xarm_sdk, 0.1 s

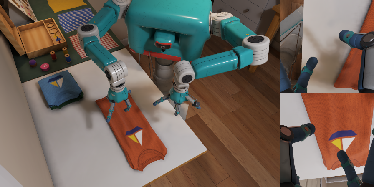R 565 -87 145, 0 -1 -100, 19 98 -1, 50, tips 0 -32 123, 92 0 112, 0 32 123, -90 0 114. L 491 153 139, 2 -2 -100, 98 22 1, 50, tips 0 32 123, 96 0 108, 0 -32 123, -96 0 108. Base. Camera 1150 187 982, -62 -19 -76, -30 96 0
right.set_servo_cartesian([564.9, -86.9, 144.5, -179.5, 0.3, 169.2])
right.set_gripper_position(338)
right.move_thumb(0.0, -31.8, 123.4)
right.move_index(92.2, 0.0, 112.0)
right.move_middle(0.0, 31.8, 123.3)
right.move_ring(-89.9, 0.0, 113.9)
left.set_servo_cartesian([491.2, 153.3, 139.5, 179.2, 1.1, 102.4])
left.set_gripper_position(336)
left.move_thumb(0.0, 31.6, 123.4)
left.move_index(96.2, 0.0, 108.4)
left.move_middle(0.0, -31.6, 123.1)
left.move_ring(-95.8, 0.0, 108.4)
base.move(0.0, 0.0, 0.0)

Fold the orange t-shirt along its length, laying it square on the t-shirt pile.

right.set_servo_cartesian([571.3, -87.3, 136.9, -179.5, 0.2, 160.2])
right.set_gripper_position(343)
right.move_thumb(0.0, -32.7, 123.4)
right.move_index(95.3, 0.0, 109.0)
right.move_middle(0.0, 32.0, 123.3)
right.move_ring(-93.9, 0.0, 110.3)
left.set_servo_cartesian([486.2, 138.9, 132.0, 179.3, 1.1, 104.4])
left.set_gripper_position(347)
left.move_thumb(0.0, 32.4, 123.4)
left.move_index(96.7, 0.0, 108.9)
left.move_middle(0.0, -32.5, 123.1)
left.move_ring(-96.1, 0.0, 108.2)
base.move(-0.1, 0.0, 0.0)
